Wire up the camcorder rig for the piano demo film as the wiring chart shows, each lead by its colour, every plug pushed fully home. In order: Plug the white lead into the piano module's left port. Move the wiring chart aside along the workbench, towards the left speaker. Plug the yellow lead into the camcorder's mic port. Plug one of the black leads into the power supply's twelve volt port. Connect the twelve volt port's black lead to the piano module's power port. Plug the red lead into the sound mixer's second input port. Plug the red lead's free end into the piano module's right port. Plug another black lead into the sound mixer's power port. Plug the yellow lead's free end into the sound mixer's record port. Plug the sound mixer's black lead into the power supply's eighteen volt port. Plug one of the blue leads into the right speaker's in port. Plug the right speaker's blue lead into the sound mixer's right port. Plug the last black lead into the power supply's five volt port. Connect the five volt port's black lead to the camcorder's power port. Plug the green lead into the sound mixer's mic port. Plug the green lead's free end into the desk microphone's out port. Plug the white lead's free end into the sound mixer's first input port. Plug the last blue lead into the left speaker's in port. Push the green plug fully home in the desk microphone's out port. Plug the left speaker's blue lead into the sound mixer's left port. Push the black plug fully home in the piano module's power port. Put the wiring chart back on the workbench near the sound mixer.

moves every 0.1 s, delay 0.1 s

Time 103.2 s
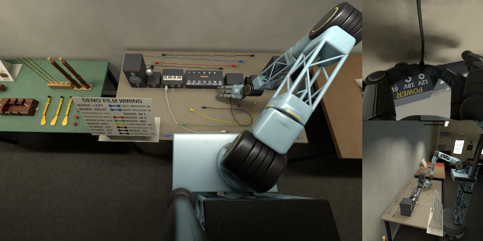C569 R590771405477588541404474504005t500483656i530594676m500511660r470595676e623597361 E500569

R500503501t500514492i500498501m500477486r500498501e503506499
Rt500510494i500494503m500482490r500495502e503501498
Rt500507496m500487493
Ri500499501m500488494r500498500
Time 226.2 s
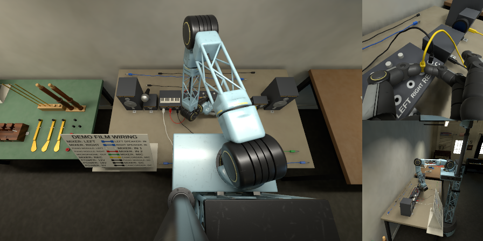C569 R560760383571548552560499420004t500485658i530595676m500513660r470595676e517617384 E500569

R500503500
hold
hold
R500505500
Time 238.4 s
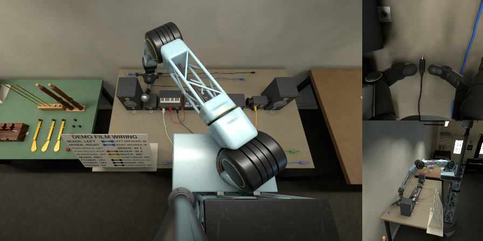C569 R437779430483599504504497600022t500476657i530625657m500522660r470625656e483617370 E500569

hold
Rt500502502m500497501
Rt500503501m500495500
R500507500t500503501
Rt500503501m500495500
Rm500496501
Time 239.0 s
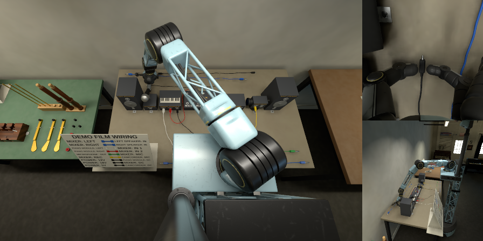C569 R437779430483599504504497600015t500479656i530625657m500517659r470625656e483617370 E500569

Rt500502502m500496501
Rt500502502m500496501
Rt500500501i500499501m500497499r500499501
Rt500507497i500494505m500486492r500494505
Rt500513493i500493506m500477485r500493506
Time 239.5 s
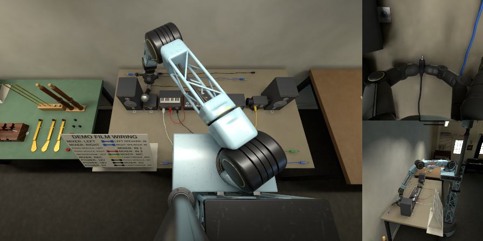C569 R437779430483599504504497600008t500481656i530624657m500513659r470625657e483617370 E500569

R501504500t500515492i500492506m500475483r500492506
R501501500t500516492i500492506m500474483r500492506
R501496500500501501500i500492506r500492506
R502490500t500516492i500492505r500492506
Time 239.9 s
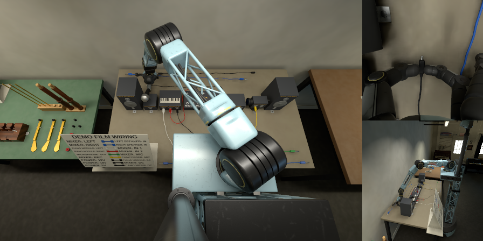C569 R437779430483598505504496600005t500482655i530614665m500511659r470620661e483616369 E500569

R504485503501503500500i500492505r500492506
R507485507502505499500t500513493i500492505m500477485r500492505
R509488512504508499500t500510495i500492505m500482489r500492505
R512493515506511499500t500511495i500492505m500481488r500492505
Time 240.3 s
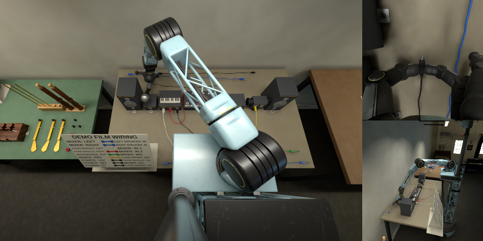C569 R439773432484598508510494599005t500483656i530604672m500512659r470609668e483610368 E500569

R513498515506512499500t500513494i500494503m500478486r500492505
R511503513506511499500t500514492m500476483r500492504
R509507509505509499500t500516491m500473481r500492504
R507510505504506499500i500498501r500494503
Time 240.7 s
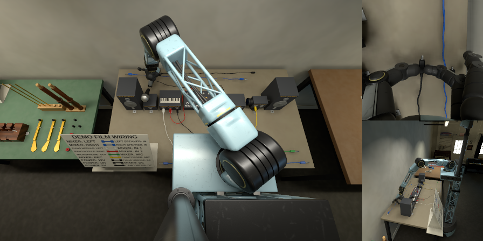C569 R444773438487597519527485595005t500483656i530597676m500512659r470599674e479610366 E500569

R504510502502503499500i500498501
R502508500t500515492i500498501m500475483r500498501
R500505499501501500500t500508496m500486492r500498501
Rt500499500i500501499m500499500r500498501
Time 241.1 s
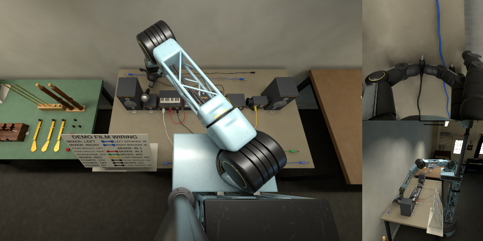C569 R446777439489597522530482594005t500483656i530595676m500512659r470597675e477613365 E500569

Rm500500501
Rm500500499
Rt500499500i500501500m500500499
Rm500500499
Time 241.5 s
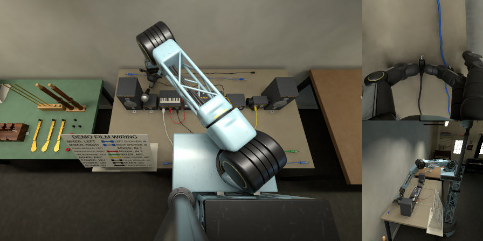C569 R446777439489597523531482593009t500481657i530596676m500514661r470596676e477613365 E500569

Rt500495500i500502499m500504499r500502499
Rt500492501i500514492m500509499r500515492
Ri500517490m500509500r500517490
Rt500497501i500516490m500505501r500516490
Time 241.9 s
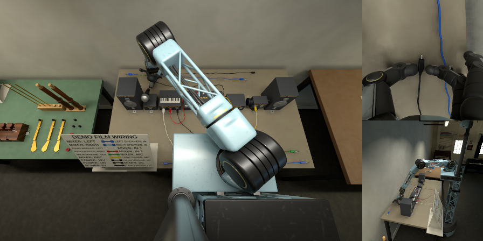C569 R446777439489597522531482593017t500477657i530601674m500518659r470601674e477613365 E500569

Rt500501501i500514489m500501501r500515489
Ri500511491r500511491
Rr500507494
Ri500504497r500504497
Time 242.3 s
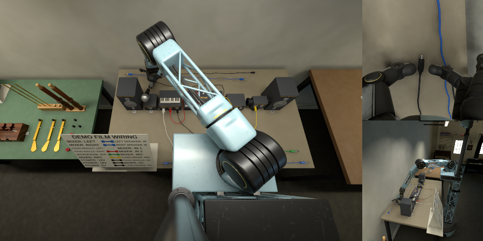C569 R446777439489597522531482593023t500475658i530622659m500522660r470621660e477613365 E500569

hold
hold
R501496500
R501492500
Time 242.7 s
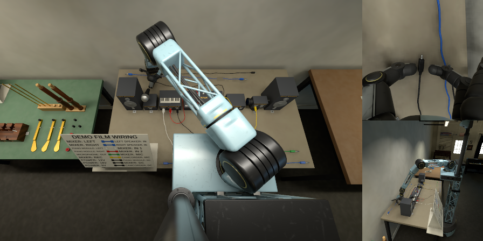C569 R446777439489597522531482593023t500476658i530625657m500522660r470625657e477613365 E500569

R500487500499502501500
R500484499499505502500
R500482499498509503500
R500482499498512504500
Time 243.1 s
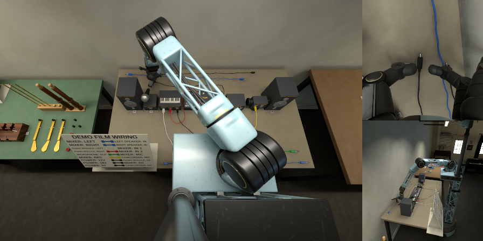C569 R446771439488597522536483592023t500476658i530625657m500522660r470625657e478606365 E500569

R500486499497515505500
R500488500497517506500
R501490499496517507500
R500491499496517507500
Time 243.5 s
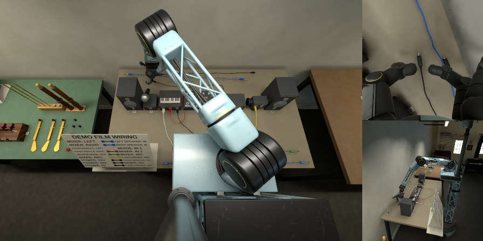C569 R446765439486597521558491581023t500476658i530625657m500522660r470625657e480601365 E500569

R500491499496517506500
R500492498496517506500
R500492498496517506500
R500491499496516506500
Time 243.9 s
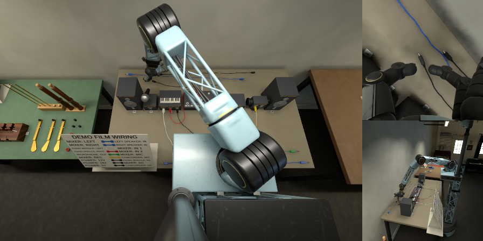C569 R446761438482596520577501563023t500476658i530625657m500522660r470625657e482597366 E500569

R499491499496516506500
R499492499495517506500
R499493499495517506500
R500493500495517506500
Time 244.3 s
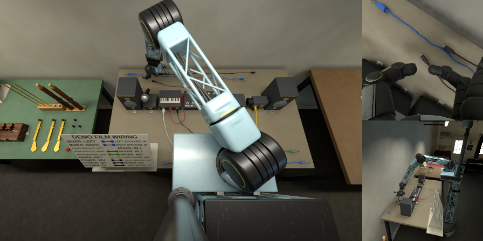C569 R445758438478596519590512541023t500476658i530625657m500522660r470625657e484594366 E500569

R500493500495517506500
R499493500495516506500
R498493500495516505500
R499494500494517505500
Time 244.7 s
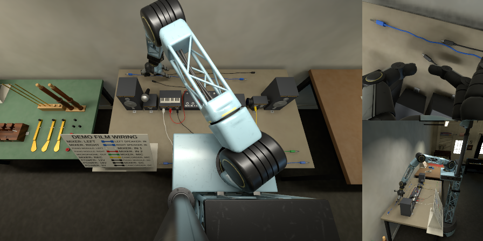C569 R444755438475595518596523516023t500476658i530625657m500522660r470625657e485592366 E500569

R499494501494517506500
R499494502494516506500
R499494502494516505500
R497495502494516505500
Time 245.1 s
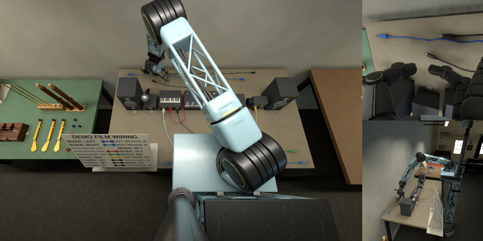C569 R443752438471594516595531489023t500476658i530625657m500522660r470625657e485591366 E500569

R497495502494517505500
R499496503494517505500
R499496503494516506500
R499496503494516506500
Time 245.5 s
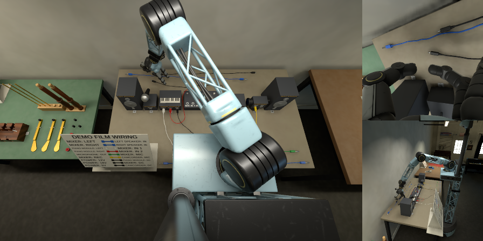C569 R442750439468594515586535463023t500476658i530625657m500522660r470625657e486591366 E500569

R499496503493516505500
R498497503493516505500
R498498503493516505500
R500498503493516505500
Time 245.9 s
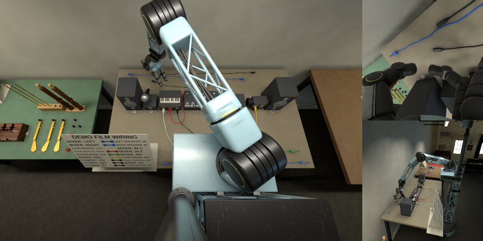C569 R442749440465593514573536442023t500476658i530625657m500522660r470625657e486591366 E500569

R500499502492516505500
R500500502492516505500e497504499
R500501502493516505500
R500502501492516504500
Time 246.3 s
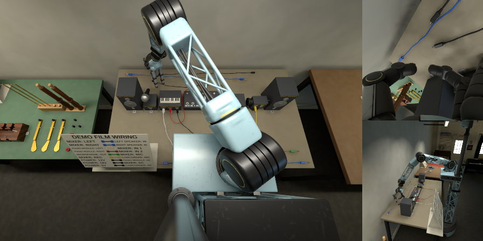C569 R441749441461591512553533422023t500476658i530625657m500522660r470625657e485592366 E500569

R502502500492516504500
R502503499492516505500
R502504499492516505500
R503506499492515505500
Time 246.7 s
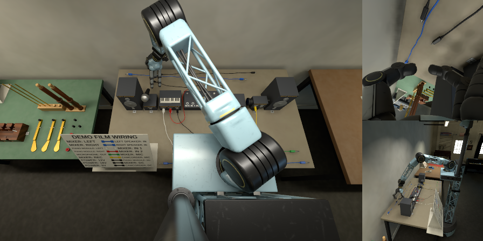C569 R442750441458590511527524407023t500476658i530625657m500522660r470625657e487594368 E500569

R503507498492515504500
R504508497491516504500
R504510496491516504500
R504512496491515505500
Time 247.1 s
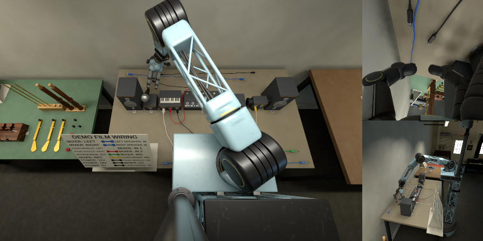C569 R443753440455589510502513401023t500476658i530625657m500522660r470625657e489597370 E500569

R504514497491515505500
R504515497491515504500
R503515497492513503500
R502514498493511503500
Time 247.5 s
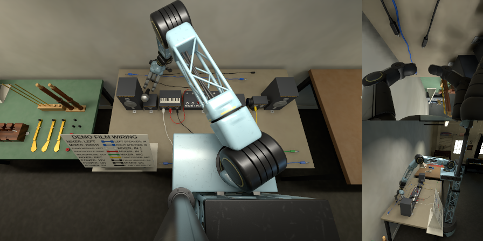C569 R444759439452587509479498402023t500476658i530625657m500522660r470625657e491602372 E500569

R501510500495508503500
R501507499497505502500e499508501
R500503499498503501500e497504499
hold
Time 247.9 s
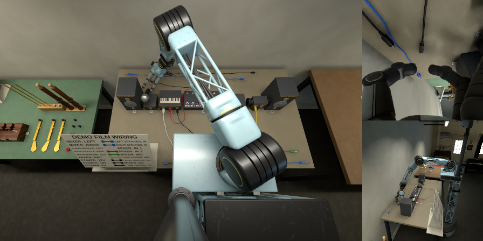C569 R445763438450586508469491405023t500476658i530625657m500522660r470625657e491606373 E500569

hold
hold
hold
R501500501501500499500t500499500m500501500
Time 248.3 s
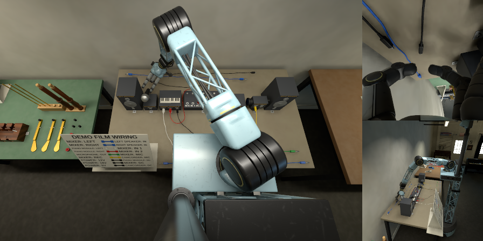C569 R445763438450586508469490406023t500476658i530625657m500522660r470625657e491606373 E500569

R502500502503500499500
R503499503504501499500
R504499503506502499500
R503499503508503499500
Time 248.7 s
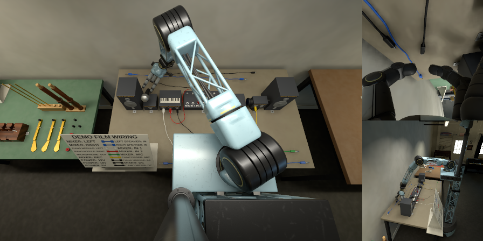C569 R446763440451586512467495406024t500475658i530625657m500523660r470625657e493604373 E500569

R503500502508503499500
R503500501507503499500
R502500501507503499500
R501500501507503498500e492496495
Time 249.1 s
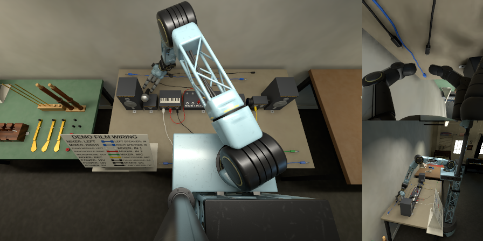C569 R447763441453585524463506407025t500475658i530625657m500523660r470625657e495601374 E500569

R501500500506504498500
R499499501505506498500
R497498500503507498500e479498488
R496497499500508498500
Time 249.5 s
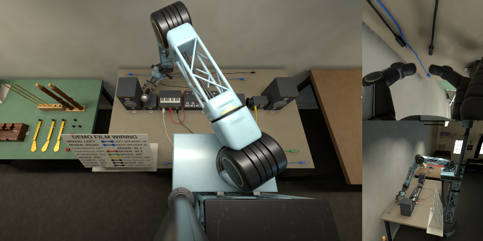C569 R447763441458584534457515411025t500475658i530625657m500523660r470625657e488600370 E500569

R496497499497508498500
R496499498493507498500
R496500497491506498500
R498501497492504498500
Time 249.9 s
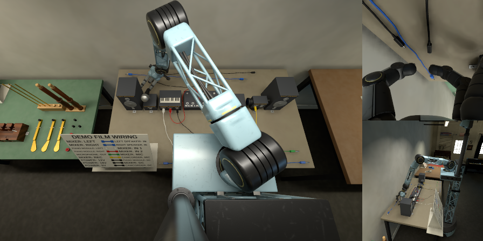C569 R445763441464587533448510415025t500475658i530625657m500523660r470625657e495598373 E500569

R498499498493503499500
R498500499493503499500
R500500500492503499500
R500501500492502500500
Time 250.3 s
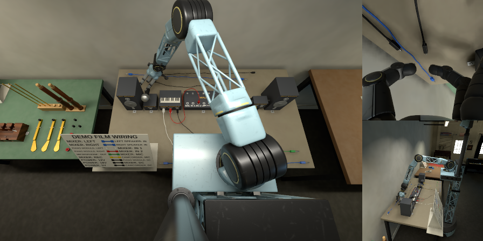C569 R444763440468591526444503417025t500475658i530625657m500523660r470625657e518604383 E500569

R498501499492502500500
R498502497493502500500
R499502498495501501500
R500501499497500501500
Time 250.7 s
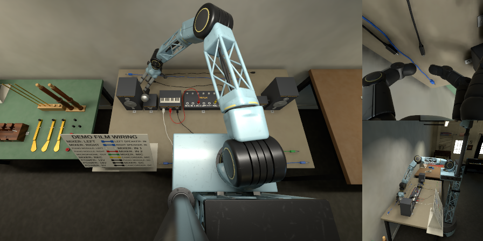C569 R443763439469594517441496419025t500475658i530625657m500523660r470625657e531613387 E500569

hold
hold
hold
R500503500
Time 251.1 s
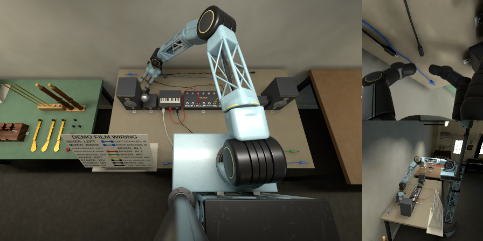C569 R443764439469594515441494419025t500475658i530625657m500523660r470625657e532615387 E500569

R500508501
R499515501
R499519501
R499522500500499500500
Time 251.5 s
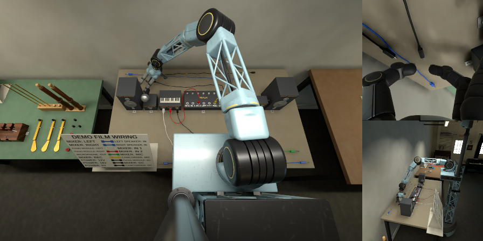C569 R443767439469594515441494419025t500475658i530625657m500523660r470625657e532618387 E500569

R499521501
R500519500
R500513500
R500508500
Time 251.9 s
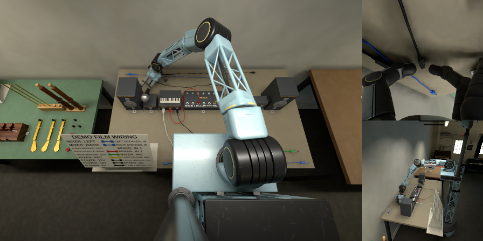C569 R443777439469594515442493419025t500475658i530625657m500523660r470625657e531628387 E500569

R500505500
hold
R500504499500500500500
hold
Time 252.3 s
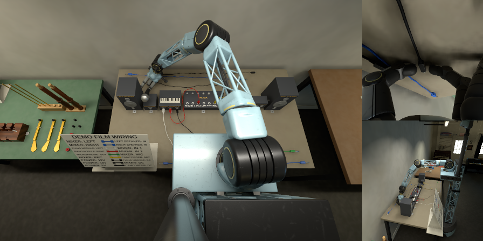C569 R442778440469594515442494419023t500476656i530625657m500523660r470625657e530628387 E500569

Rt500498503
Rt500500502m500498500
Rt500503502m500495500
Rm500495500
Rt500503501m500495500
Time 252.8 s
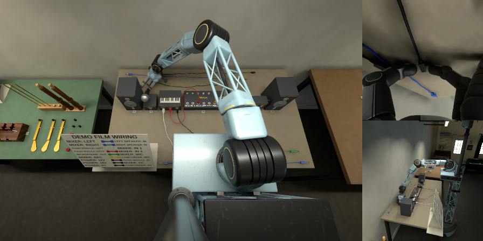C569 R443778440469594516442495419019t500477657i530625657m500520660r470625657e529628387 E500569

Rt500503501m500495500
Rm500495500
Rt500502501m500495500
Rt500498501m500499500
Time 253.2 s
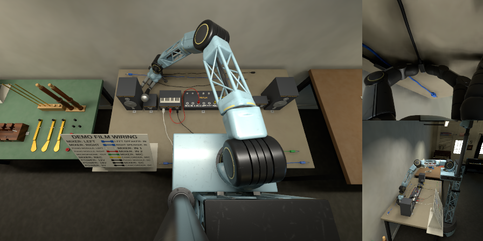C569 R443778440469594516442495419011t500480657i530625657m500515660r470625657e529628387 E500569

Rt500504498i500498502m500490494r500498501
Rt500511494i500495505m500480487r500495504
Rt500517491i500491508m500474481r500493506
R500501499m500476483r500492506
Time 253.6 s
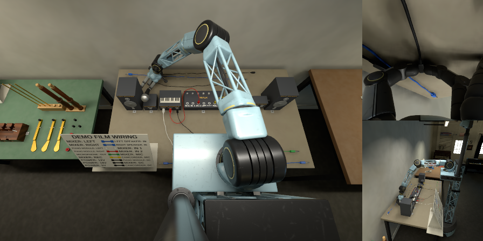C569 R442778440469594515442494419006t500482655i530623658m500511658r470621660e530629387 E500569

R501498500t500517492m500474483r500492506
R501492500i500491507r500492506
R499487501i500491507m500473481r500492505
R495485503499501501500t500515492i500492506m500474483r500492505
